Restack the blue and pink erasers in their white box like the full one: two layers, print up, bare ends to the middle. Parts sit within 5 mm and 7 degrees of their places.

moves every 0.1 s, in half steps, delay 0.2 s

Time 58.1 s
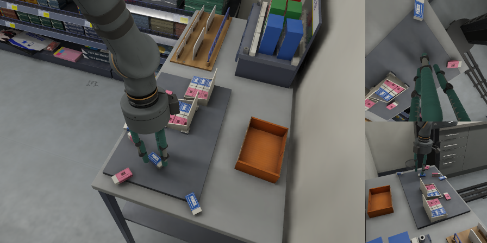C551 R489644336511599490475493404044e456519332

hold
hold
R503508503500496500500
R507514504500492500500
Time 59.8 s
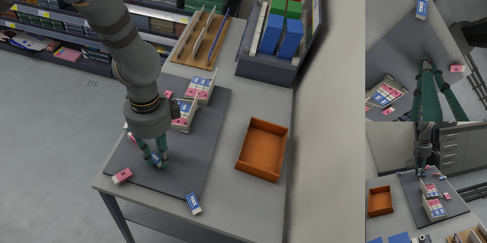C551 R490648336511599490478492403030e457523333

R500500500500500500497
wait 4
R501478504499502499500
R504458513499510499500
R513458543502530496500
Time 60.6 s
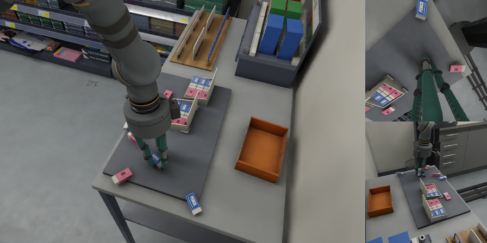C551 R490648336511599489478492403029e457523333

R524470573502552490500
R529486593502564487500
R532496599503570486500
R533502600505572485500
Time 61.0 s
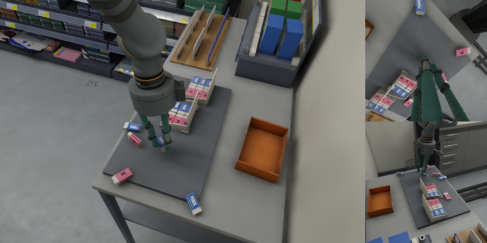C551 R494640348513598487451495413029e453521337

R533502597505570485500
R533500595506566483500
R531502589506562483500
R523504569505548485500
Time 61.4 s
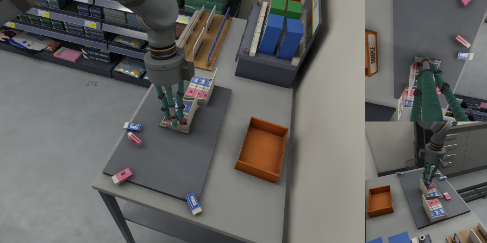C551 R501640369515597482413504451029e454533350

R518506546503532489500
R510502523503516494500
R504500507
hold
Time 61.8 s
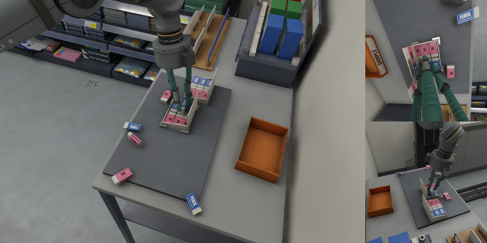C551 R505641382517596478403513481029e456546358

hold
hold
hold
hold
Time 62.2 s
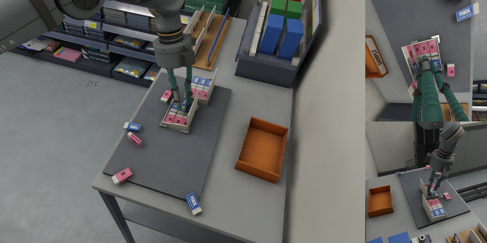C551 R506641383517596479403514482029e456547358

R501502499503500500500
R503508500
R501512501
R501516504
R501512504
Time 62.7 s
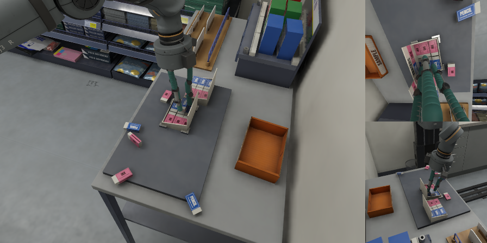C551 R506641382517597480403514482029e456547358

R501508504500500500508
hold
hold
hold
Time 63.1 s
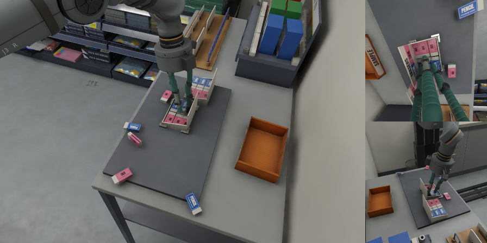C551 R506644383517596480403514482029e457549358

R500498500
R499490501
R499484501
hold
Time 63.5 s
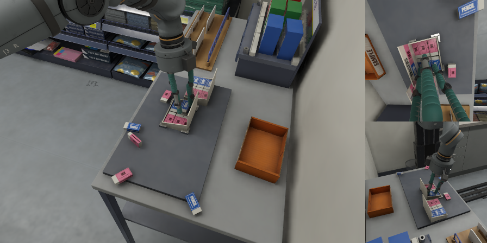C551 R506644383517597480403514482037e457549358

hold
R500500500
hold
R499498496
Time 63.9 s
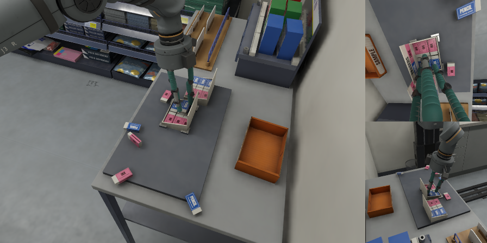C551 R506642384517597480403514482037e457548358

R491500476504490502500
R481500453510478505500
R469498425511466506500
R461498405514458506500
R469500393514458506500
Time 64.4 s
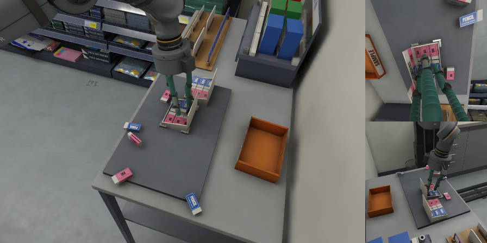C551 R504642378517597485404513474037e454541354

R484500389511460503500
R508502389508468503500
R525502389507474502507
R535502388507476502500
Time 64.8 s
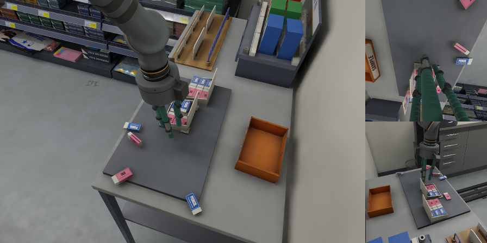C551 R497642357517599501416515447037e451525337

R537500390507476502500
R535500391507478502500e529504413
R534500392507478499500
R534502395507476496500
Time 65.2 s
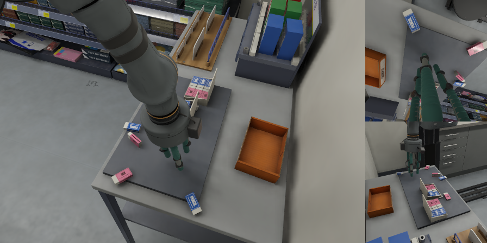C551 R504642332516598509428518433044e460521319

R533506404506478497500
R527520432504484499500
R518528464501490499500
R506520489
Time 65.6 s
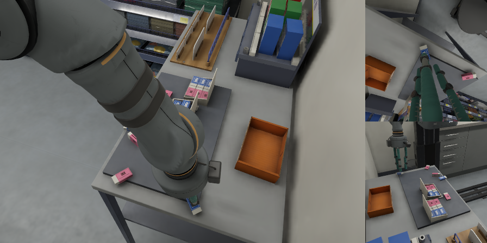C551 R511642309515597517439523424044e464524300

R501506499
hold
hold
hold
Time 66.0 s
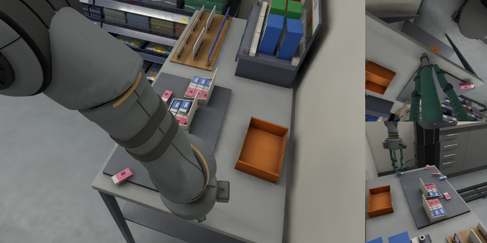C551 R513646304515597519443524421044e467528296

R499500496509502495500
R497502491515502489500
R499512493512502492500
R504520502
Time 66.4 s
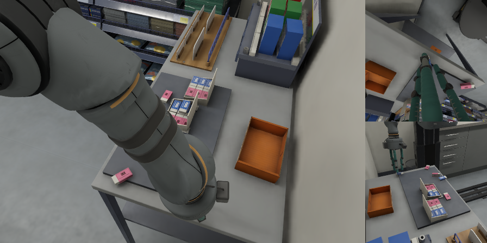C551 R513647304516597521443526422044e466529295

R505520506
R504510504
R500502500
R499500499
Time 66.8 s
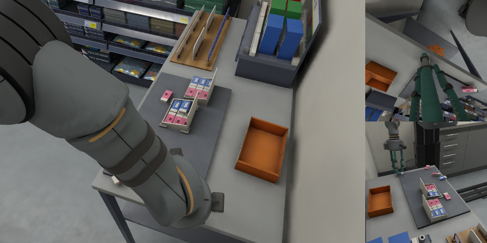C551 R513650304520595525443532424044e464533292

hold
R501502501500500500483
R500500500
hold
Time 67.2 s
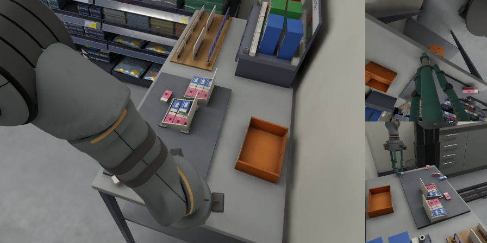C551 R513650304520595525443532424044e465533292

hold
hold
hold
R500500500500500500497
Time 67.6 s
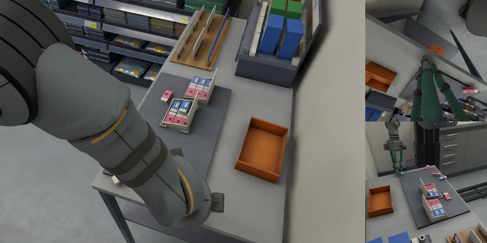C551 R513650304520595525443532424029e464533292

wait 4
R495476494
R489450494499502501500
R479440522497508503500
R470448558494512505500
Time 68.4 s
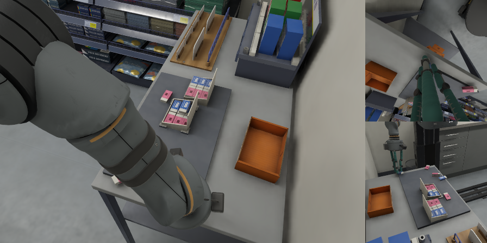C551 R513648303520595525443532424029e464532292

R466470589493516507500
R466492605490520507500
R468502609490520507500
R472500608491520505500
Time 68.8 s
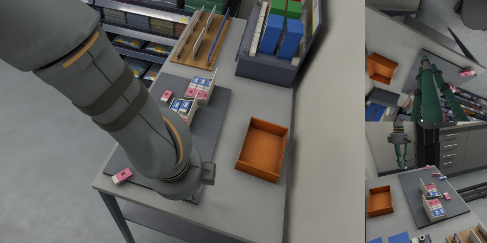C551 R507638314519596520436528428029e458520302

R472500605493520507500e498492586
R471500606494520505500e484504583
R472500608493524504500e473514583
R475500611490526504500e466530584
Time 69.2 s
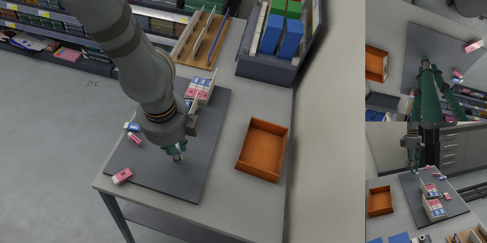C551 R501638338517598511425520437029e458516321

R487500613487532504500e474546587
R500500609483540502500e490558589
R510502602482542501500
R513504597483540499500
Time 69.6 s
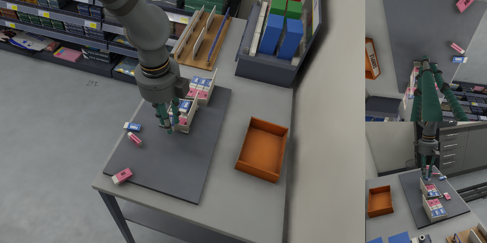C551 R497638362514599500413513452029e452522340

R509514574489530500500
R504526548494520497500
R502522523499510499500
hold
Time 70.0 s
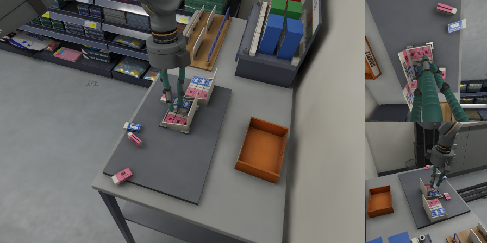C551 R499639382511598483403507477029e455540357

R501500501
hold
hold
hold
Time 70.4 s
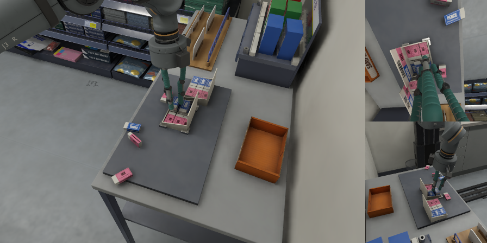C551 R499642385511598481402507482029e457545359

hold
R503502500
R507506499
R506510500
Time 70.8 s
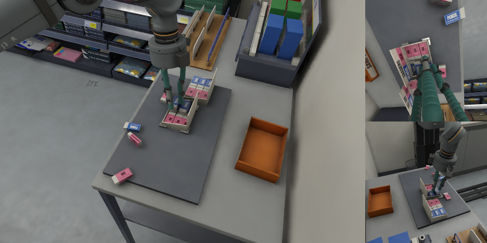C551 R499642385511598481402507481029e456545359

R507510502
R518506499
R533502494500500500508
R527500494
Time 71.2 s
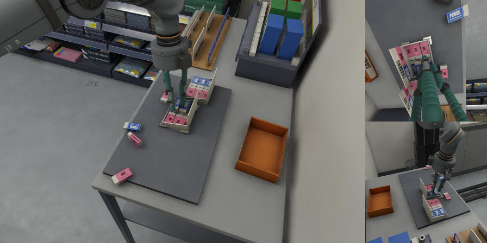C551 R501644385511598481402507481029e458547359

hold
hold
R500500500
R509500497
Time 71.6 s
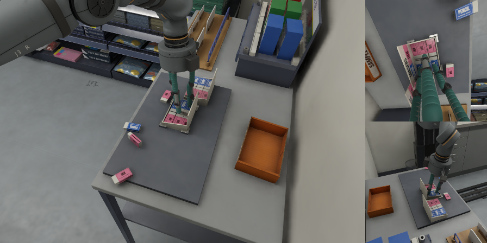C551 R505644384510598481402507481037e461549358

R516500494
R513500496
hold
R501500501
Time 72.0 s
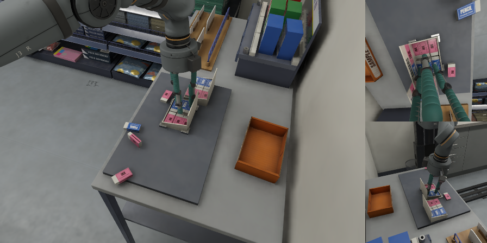C551 R507644383510598481402507481038e462550357

R496498501
R494490503
R496484504
R497488503
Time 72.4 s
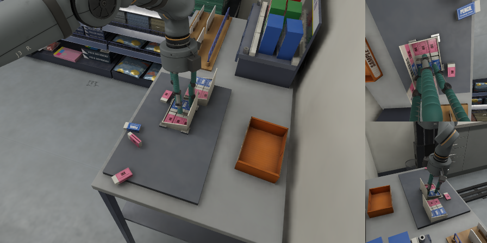C551 R506644383511598481402507481037e462550357

hold
hold
R482500492498480504500
R462500483498456507500
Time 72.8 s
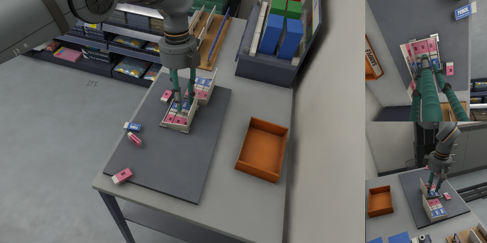C551 R506642384511598481402507481037e461548357

R447498475500434508500
R433498469498418510500
R428498466497410511500
R426500465495408510503
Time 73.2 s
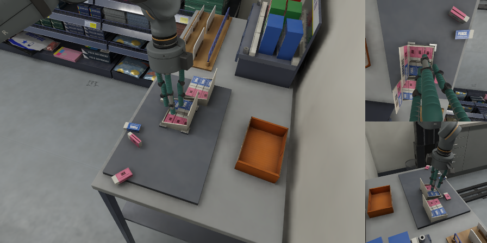C551 R497642380512598485416502446037e456539356

R426500462495406510500
R425500463494406508500
R426500465493410507500
R432502468493416504500
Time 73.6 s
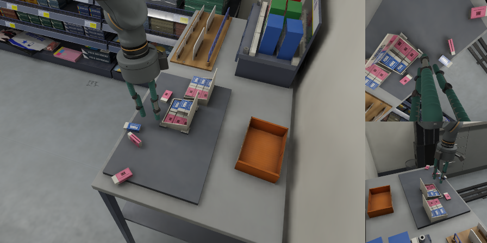C551 R481642373514599492472496404040e446525352

R450512476494436503500
R467520482497460503500
R483516491497482503500
hold
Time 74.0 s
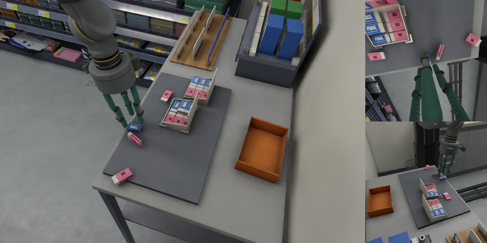C551 R468643367516599497527492404040e439518350

hold
R500500500500500500500
hold
hold
hold
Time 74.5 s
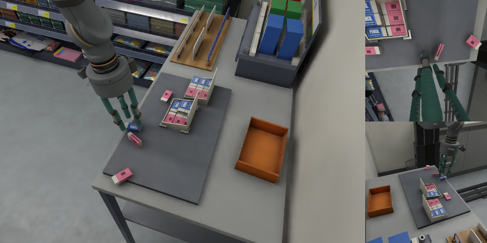C551 R467645366515599497532492406040e438519350

R507506502500502500500
R511514503500504500500
R508516503
R503514500
R500510500
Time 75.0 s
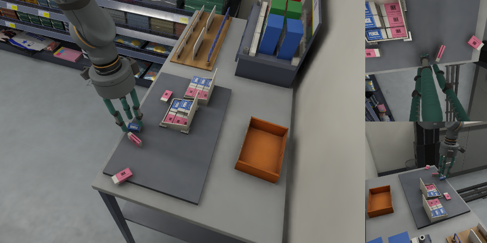C551 R468647367515599496530492405040e440520351

R500506500
R500502500
hold
hold
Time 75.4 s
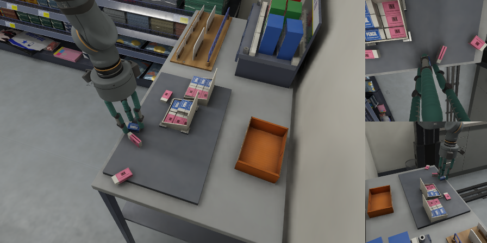C551 R468648367515599496530492405040e440522352

R500500500500500500487
hold
R500500500
hold
hold
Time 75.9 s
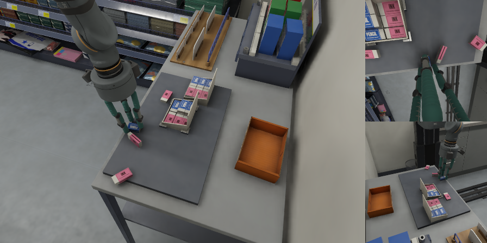C551 R468649367515599497530492405033e440522352

hold
R507480504500492500497
R515464510500480500500
R535468522497454500500
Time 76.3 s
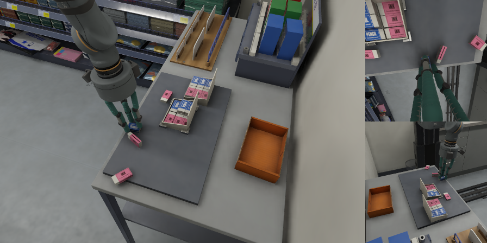C551 R468648367515599496531492405029e440522352

R551482534496432501500
R561494542494420500500
R562500543496416498500
R561500542494414497500
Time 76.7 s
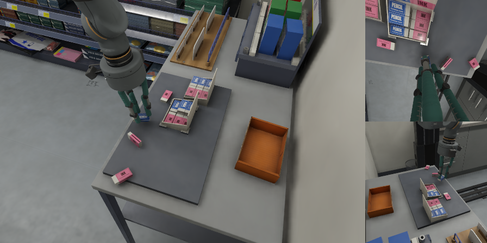C551 R477642373516599500565489425029e445518351

R561498542495414494500
R561498542496418493500
R555500539496426493500
R543500531497440494500
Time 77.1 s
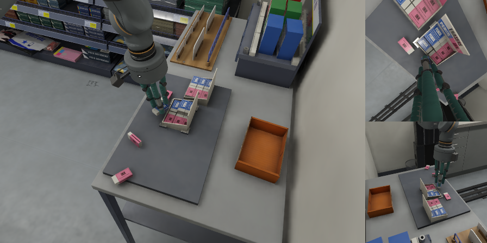C551 R490642382518598506596484479029e455521351

R528500521497458497500
R515498510500478497500
hold
R500500500501498499500
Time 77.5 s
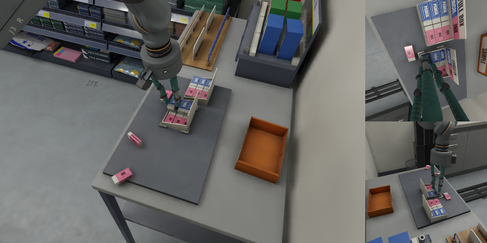C551 R499642388518598510596481518029e462525350

hold
R500500500
hold
hold
R501502499
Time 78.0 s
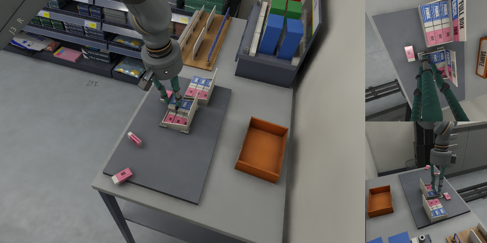C551 R499642388518598511596480519029e462525350

R504506499497500500500
R504508502
R501508504
R501506504
R500504503500500500508
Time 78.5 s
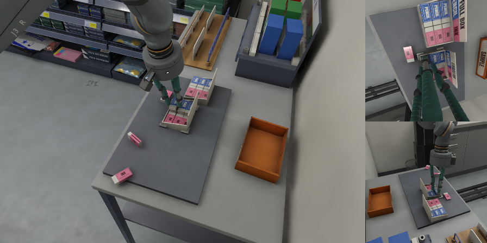C551 R500643388518598510596480520029e463526350

R501502501
hold
hold
hold
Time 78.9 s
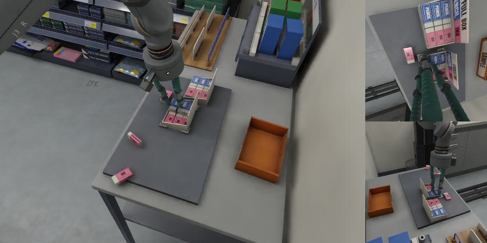C551 R500644388518598509596480520037e463527351

R500492500
R497484500
hold
R499496499
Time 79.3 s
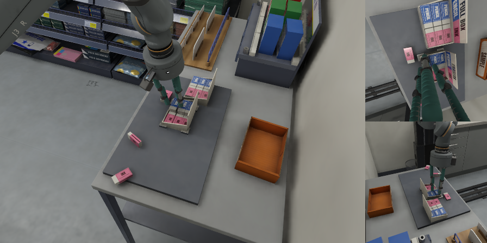C551 R500643388518598510596480520037e463527351

hold
hold
R488500478497496503500
R473500451494492505500
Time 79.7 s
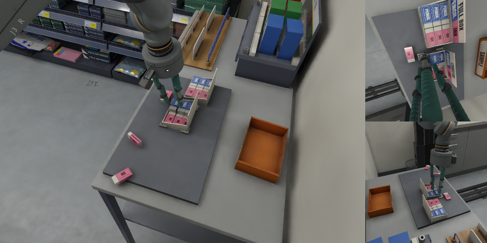C551 R500642388518598510596480520037e462526350

R462500426493488510500
R452500411491484511500
R448500400491482514500
R444500399490482515507
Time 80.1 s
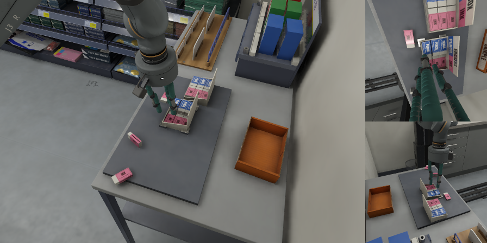C551 R493642376513599506595486527037e463521347

R444500396488484517500
R446500398490484515500
R446500398490482515500
R446500398490482515500
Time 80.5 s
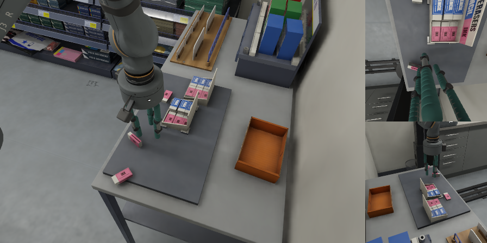C551 R481642354502600501592498540044e464514339

R447500402491484517500
R450502410492484515500
R461510432492488512500
R476518457494492508500
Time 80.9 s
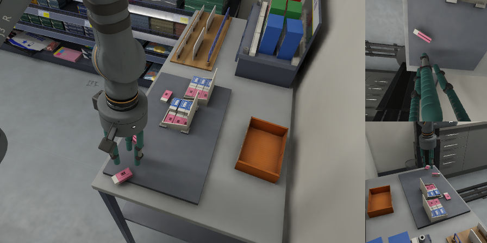C551 R469642333492600494585510552044e468511331

R487516480
hold
hold
hold
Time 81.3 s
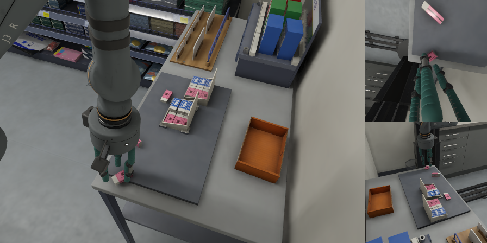C551 R464645324487599491582515555044e472513329

hold
hold
hold
R501512501501500501500
R503522500
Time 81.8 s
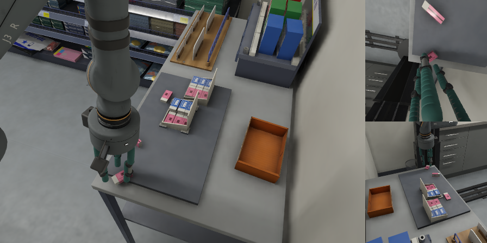C551 R464645324488599491582516555044e472513330

R500520500
R500514500
hold
hold
